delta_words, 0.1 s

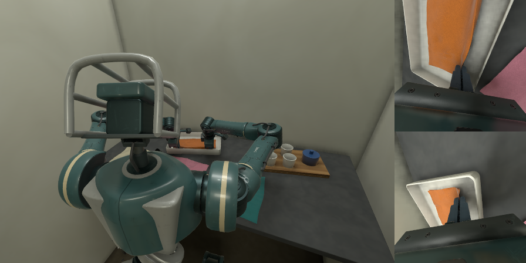R 39 608 894, 5 91 41, -11 42 -90, 2. L -150 608 918, 6 91 41, -13 42 -90, 2. Base. Camera 635, -3 49 87, 100 6 0

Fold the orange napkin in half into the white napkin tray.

R right 0 tipaway 0 open 15 L right 1 tipaway 0 open 15 B500500500
